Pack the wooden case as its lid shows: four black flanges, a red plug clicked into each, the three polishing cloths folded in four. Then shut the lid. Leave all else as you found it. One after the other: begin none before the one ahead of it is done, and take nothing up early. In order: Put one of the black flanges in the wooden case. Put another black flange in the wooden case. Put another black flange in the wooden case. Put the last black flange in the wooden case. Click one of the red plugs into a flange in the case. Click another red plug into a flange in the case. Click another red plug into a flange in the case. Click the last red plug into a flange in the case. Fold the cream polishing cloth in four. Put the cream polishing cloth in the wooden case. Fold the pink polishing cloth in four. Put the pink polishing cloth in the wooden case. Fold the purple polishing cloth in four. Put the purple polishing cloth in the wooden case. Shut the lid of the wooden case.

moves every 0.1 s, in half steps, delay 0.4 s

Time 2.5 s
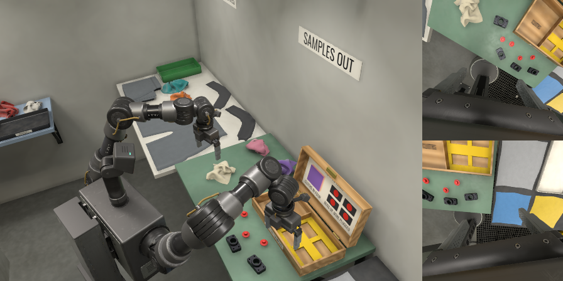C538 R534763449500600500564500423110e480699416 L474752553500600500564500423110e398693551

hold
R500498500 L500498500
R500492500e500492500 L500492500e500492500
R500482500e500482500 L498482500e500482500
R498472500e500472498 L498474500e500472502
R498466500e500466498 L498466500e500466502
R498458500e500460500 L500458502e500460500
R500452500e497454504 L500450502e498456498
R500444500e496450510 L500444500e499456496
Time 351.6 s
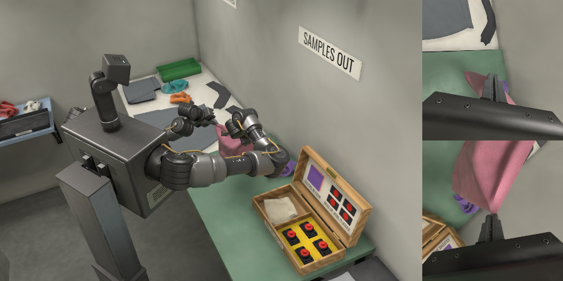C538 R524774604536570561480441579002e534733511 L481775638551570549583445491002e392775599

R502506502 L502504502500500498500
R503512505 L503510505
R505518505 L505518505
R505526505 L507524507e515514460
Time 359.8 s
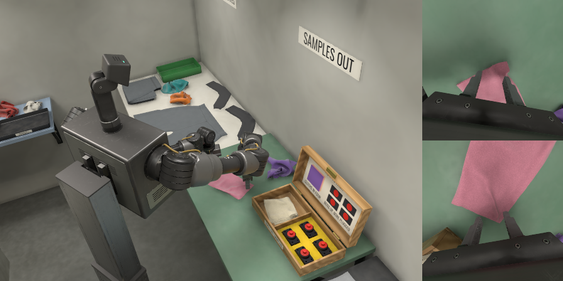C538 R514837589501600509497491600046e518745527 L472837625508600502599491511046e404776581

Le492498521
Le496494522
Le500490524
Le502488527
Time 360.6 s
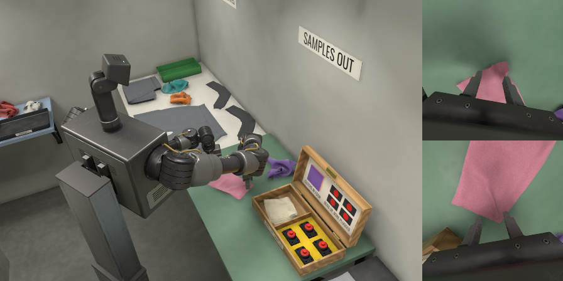C538 R514837589501600509497491600046e518745527 L472838625508600503599492511046e401775588

Le512468540
L500498500e512464540
Le514462539
Le514460537
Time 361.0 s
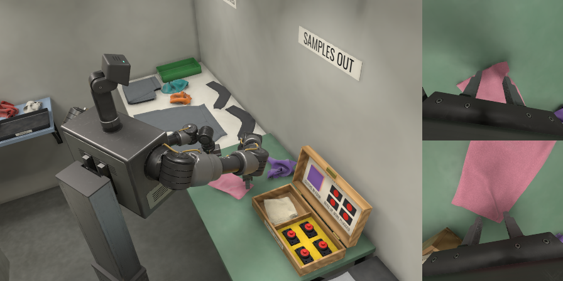C538 R514837589501600509497492600046e518745527 L472838625508600503599491511046e401771596

Le515460533
L500498500e516462527
R498492500498498500500 L498492502e507476519
R496484499496496501500 L495482505e498492512
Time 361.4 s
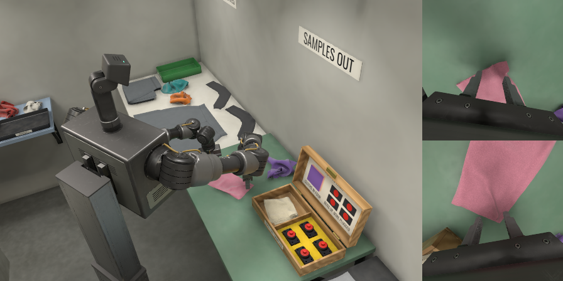C538 R514837589501600509497491600046e518745527 L472837625508600503599491511046e404763603

R496468501494492501500 L492466509500498498500e490500511
R494456501490488500500 L490452512502500498500
R488452502490484500500 L483448515504506499500
R485458506492482501500e495464532 L481450517506514499500
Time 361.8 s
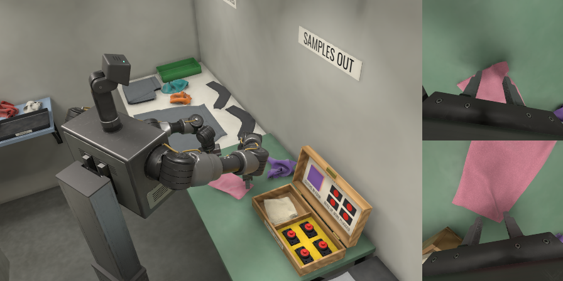C538 R513836589500600507496493600046e518744528 L472836625508600503599491511046e405759608

R483474507494482499500e496468526 L483462519508522499500e486476534
R482486509498482500500e493478519 L483472517508530501500e485452554
R480494509500482500500e493486515 L477480518508532503500e483448556
R482496509500484500500e493486515 L475482518507534505500e480458545
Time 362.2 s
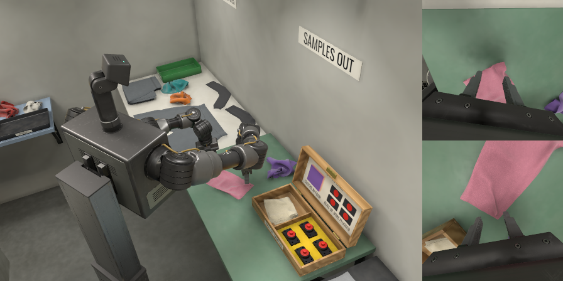C538 R511827589500600501485499599046e518738532 L469826629510599505599490507046e402758611

R480494509500484500500e491486515 L477482518510534504500e480468537
R478494509500482500500e491488515 L479480519510534504500e478472533
R480494511500482500500 L477482516508534503500e477474531
R480494509500484500500 L479482517508534503500e477474529
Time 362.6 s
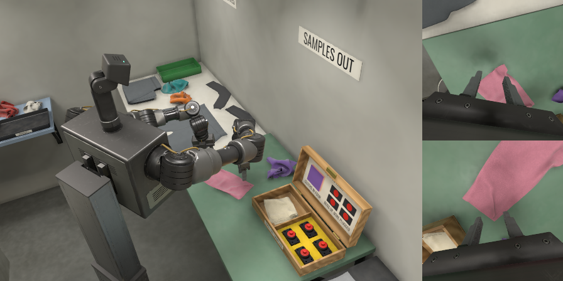C538 R508825591500600500473500596046e517734536 L465821632510599509598491484046e398750621

R480496509500484500500 L481482517510534504500e477472529
R480498511500482500500 L481484517510534504500e477470529
R480498511500482500500 L481486515508534503500e479468527
R480500509500482500500 L481486515508534503500e480466525
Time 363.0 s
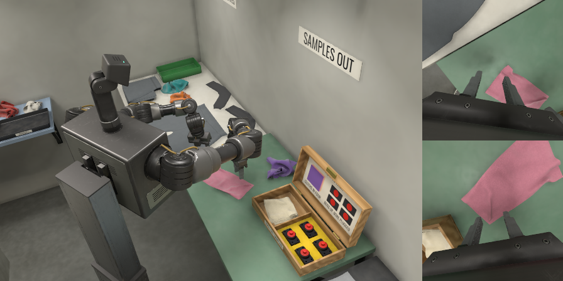C538 R504824593500600500462500592046e515732539 L460817636511598513592495460046e393744627

R478502509500482500500 L484488513506534503500e482466523
R480504511500482500500 L484490512505534505500e484464522
R480504511500484500500 L484492513507534505500e491464519
R478504512500482500500 L486492514507534505500e487464518
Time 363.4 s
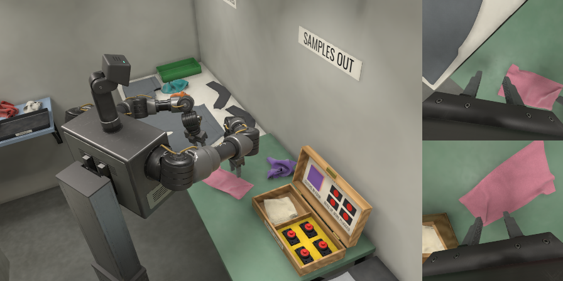C538 R499824595500600500450500587046e512731541 L457814639513598517579500439046e389738633

R480504511500482500500 L484494512507532505500e487466516
R480504511500482500500 L484494510505532505500e486474514
R480504511500484500500 L484494512505532505500
R480506509500484500500 L486492512505532505500
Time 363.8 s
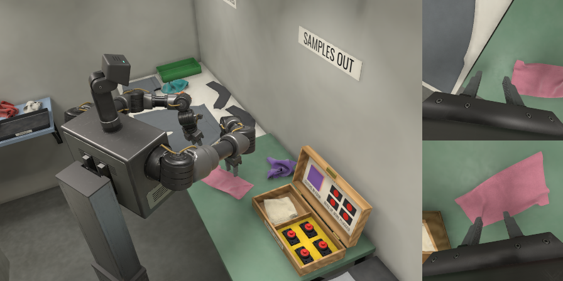C538 R495825597500600500439500580046e508731544 L453812642514597518562506422046e386730637

R482504509500486500500 L488494510506528503500
R487504506500488500500 L491496507506522503500
R491502505500492500500 L493496505504514503500
L498496502502508500500
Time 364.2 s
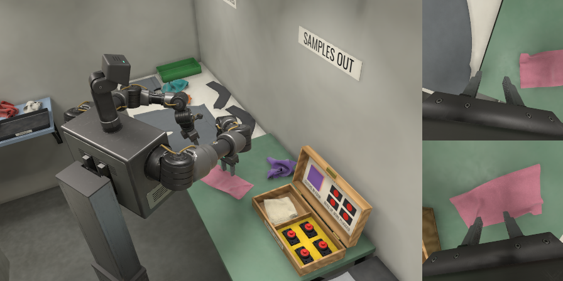C538 R491826600500600500430500572046e505731547 L450811644515597519542511410046e383726639

R498500502 L498498502500504500500
L500500500500502500500
L500500500
hold
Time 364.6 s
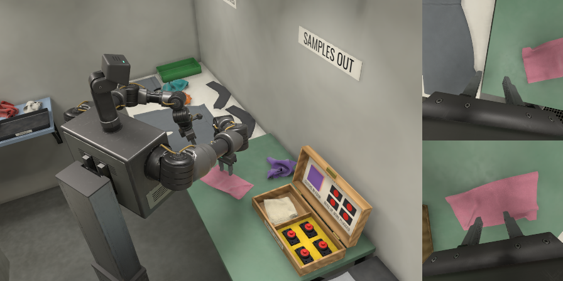C538 R489826601500600500426500567046e503731548 L449810646516597520531514406046e381725640

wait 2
R500508498
R498518498
R496534499502498500500
R494546499
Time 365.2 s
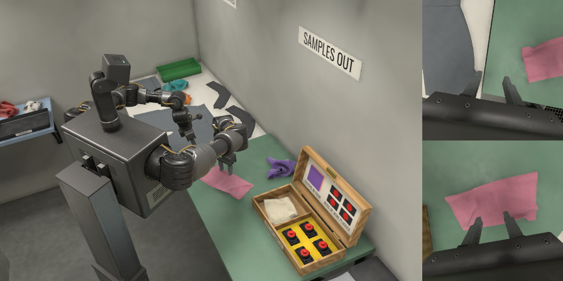C538 R489826601500600500426500567046e502731548 L449810646516597520530514406046e381725641

R494554497
R494554499
R496542499
R498526500
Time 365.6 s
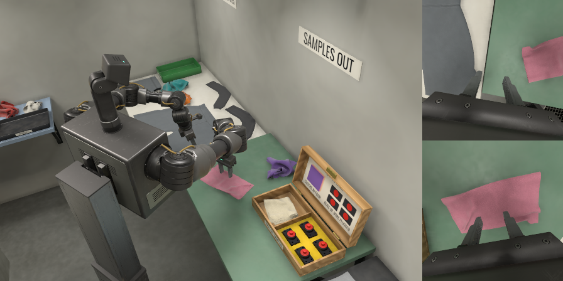C538 R488833601500600500425500567046e500735548 L449810646516597520530514406046e381725641

R500510500
hold
hold
hold
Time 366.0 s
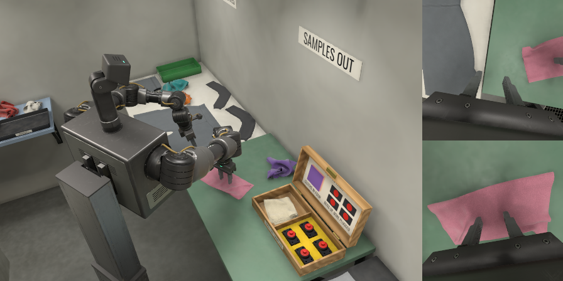C538 R487841601500600500425500567046e495741549 L449810646516597520530514406046e381725641

R500502500
R500504500
R498506500
R500504500
R500504500
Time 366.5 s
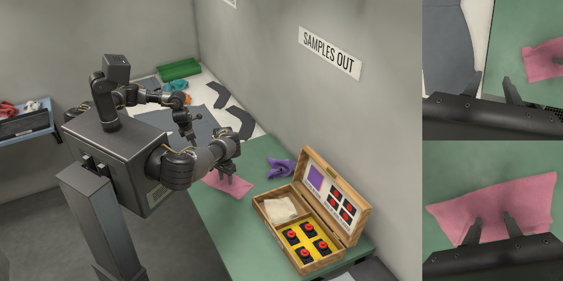C538 R488842601500600500425500567046e495741549 L449810646516597520530514406046e381725641

R500504500
R498504500
R500504500500500500493
hold
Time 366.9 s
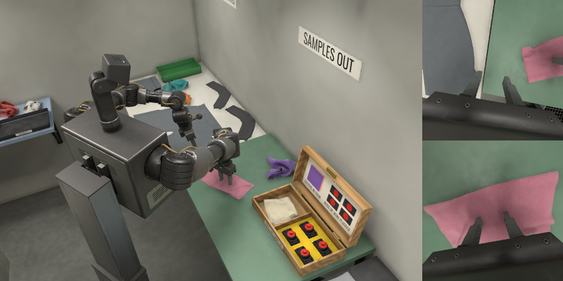C538 R487843601500600500426500567046e494742549 L449810646516597520530514406046e381725641

hold
R500502498
R500504498500500500490
R500504500500500500490
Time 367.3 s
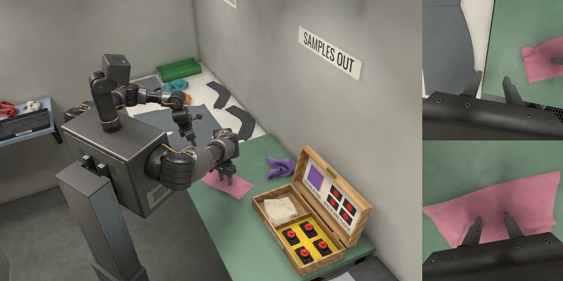C538 R487844601500600500425500567042e493742549 L449810646516597520530514406046e381725641

R500504500500500500503
hold
R500504500500500500490
R500504500500500500490
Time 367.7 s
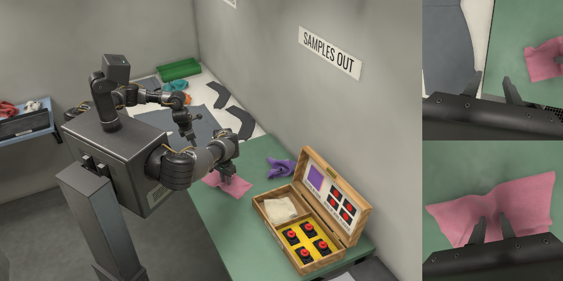C538 R487844601500600500425500567030e493742549 L449810646516597520530514406046e381725641

hold
R500504498500500500504
R500504498500500500496
hold
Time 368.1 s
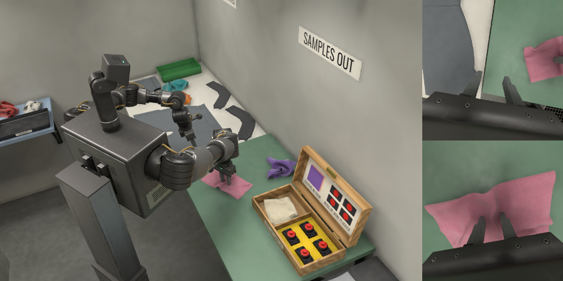C538 R487844601500600500425500567023e493742549 L449810646516597520530514406046e381725641

hold
hold
R500504500500500502492
hold
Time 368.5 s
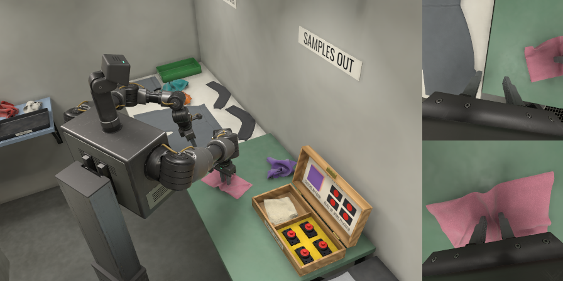C538 R487844601500600501425500567021e493742549 L448810646516597520530514406046e381725641

R498504500500500500496
hold
R500506498500500500495
R500504498
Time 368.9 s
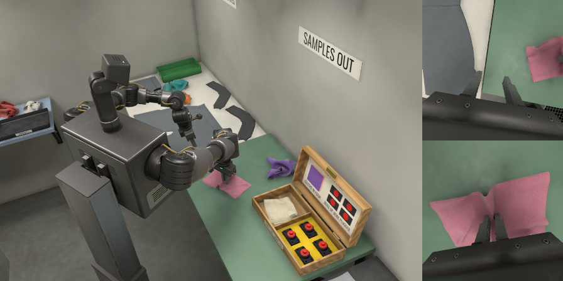C538 R487844601499600500425499567011e493742549 L449810645516597520530514406046e381725641

hold
hold
hold
hold
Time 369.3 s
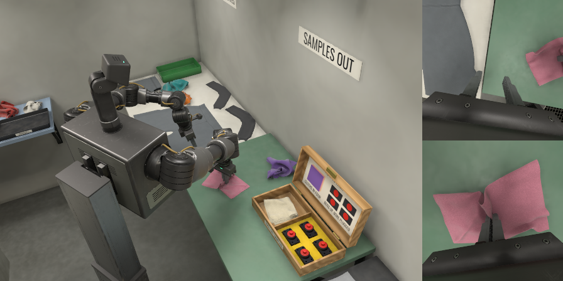C538 R487844601500600500425499567003e493742549 L449810646516597520530514406046e381725641

R500500500
R500492498
R500480498
R500466500
R500454498
R500444498
R500438498503500496500
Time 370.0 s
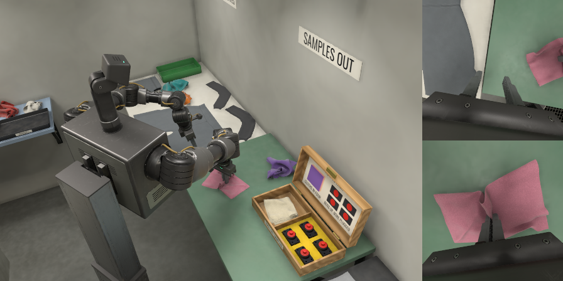C538 R487842601500600500425500567003e495741549 L449811646516597520530514406046e381725641

R500434498507500493500
R503432494512500490500
R503430494514500488500
R504432490516500487500e541458483
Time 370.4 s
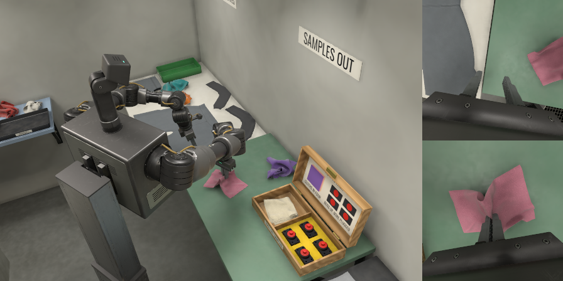C538 R487831600501600502425500567003e502735547 L449810646516597520530514406046e381725641

R504436487516498487500e536448488
R508448479513490484500e530448491
R511458469507480483500e523450494
R514464462503476482500e519448495
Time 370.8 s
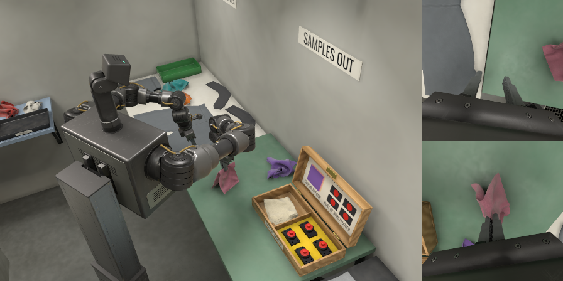C538 R488817599509599512425499567003e511727543 L449810646516597520530514406046e381725641

R517468458503476480500e517442497
R515472456503476480500e510442500
R515474456501474482500
R516476454499474482500
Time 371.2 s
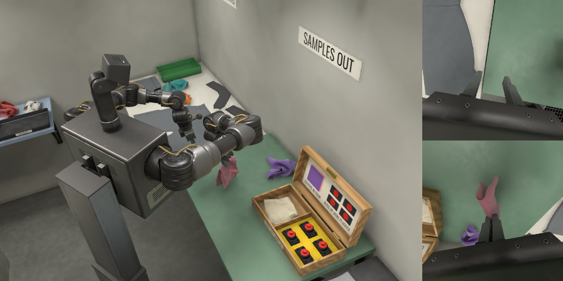C538 R490807593519596520418504558003e517716541 L449811646516597520530514406046e381725641

R518480452497476483500e511468494
R523484449494476485500e506456499
R525488447490476486500e507460495
R526492443486474486500
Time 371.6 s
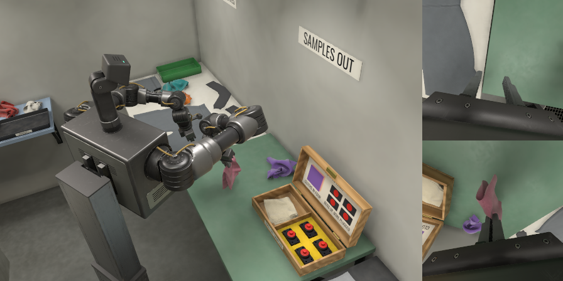C538 R494801583528592527410516540003e520707540 L449810646516597520530514406046e381725641

R526494443486474486500
R526498441486476486500
R528496444486476486500
R528496444486476486500
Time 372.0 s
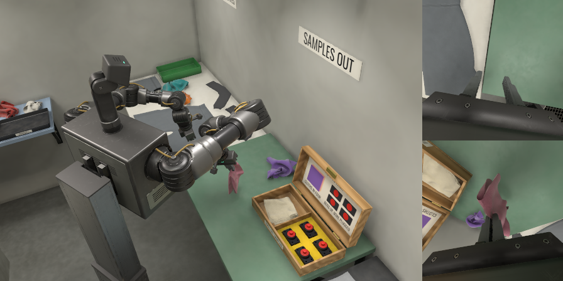C538 R498799574532591526407526525003e522700538 L449810646516597520530514406046e381725641

R526494443486476486500e503484496
R526494441486476486500e495474503
R528496440486476488500e500480498
R529496438486480489500
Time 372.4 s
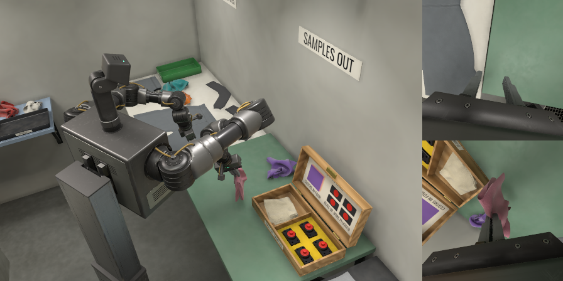C538 R504798562537590524407537505003e525698535 L449811646516597520530514406046e381725640

R529498434485482491500
R531500434487484494500
R531500438487486494500
R525500445487486494500
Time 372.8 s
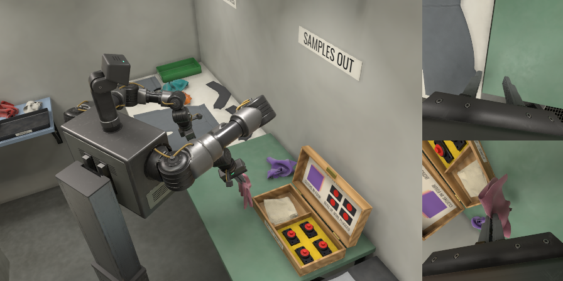C538 R510797548542588521412545484003e526695534 L448811646516597520530514406046e381725641

R517498456491488494500
R511500469492492497500
R507500483
R505500493
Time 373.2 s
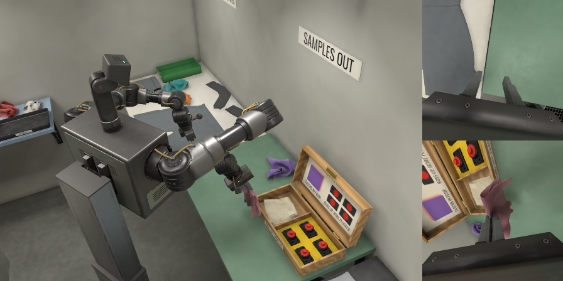C538 R515797537543588518416547472003e531695527 L449810645516597520530514406046e381725641

hold
hold
hold
hold
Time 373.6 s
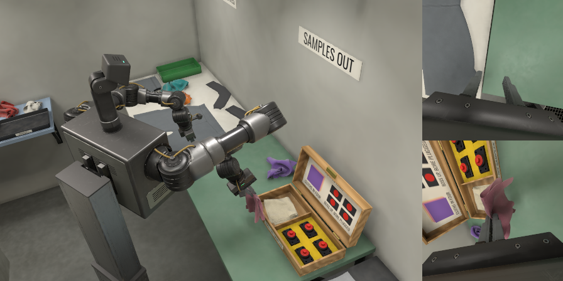C538 R517797532544588517418547468003e533696524 L449810646516597520530514406046e381725641

hold
hold
hold
hold
